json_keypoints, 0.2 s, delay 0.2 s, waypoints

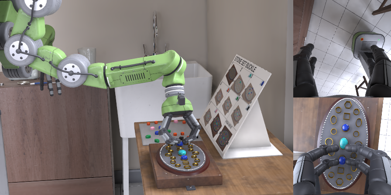R 384 -509 63, -13 -40 -91, -95 30 0, 11, tips 18 -14 131, 18 14 130, -18 15 131, -18 -14 131. L 278 426 87, 0 0 -100, 0 -100 0, 126, tips 18 74 147, 18 -74 147, -18 -74 147, -18 74 147. Base. Camera -367 -1688 541, 46 86 -23, 87 -48 -4
{"right": {"points": [399.0, -461.2, 171.7, 398.3, -513.8, 62.7, 368.7, -504.4, 62.8], "thumb": [18.4, -13.5, 130.7], "index": [18.4, 13.5, 130.4], "middle": [-18.4, 14.6, 131.0], "ring": [-18.4, -14.4, 130.6]}, "left": {"points": [277.7, 426.2, 206.6, 277.5, 353.3, 86.5, 277.5, 499.4, 86.7], "thumb": [18.4, 74.0, 146.6], "index": [18.4, -74.1, 146.5], "middle": [-18.4, -74.1, 146.5], "ring": [-18.4, 74.1, 146.5]}, "base": [0.0, 0.0, 0.000]}

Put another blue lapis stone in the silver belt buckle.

{"right": {"points": [399.6, -461.1, 172.2, 399.0, -514.0, 63.3, 369.3, -504.6, 63.4], "index": [18.4, 13.8, 130.5], "middle": [-18.4, 9.3, 128.7], "ring": [-18.4, -8.8, 128.4]}, "left": {"points": [277.7, 426.9, 206.3, 277.5, 353.9, 86.3, 277.5, 500.0, 86.4]}, "base": [0.0, 0.3, 0.001]}
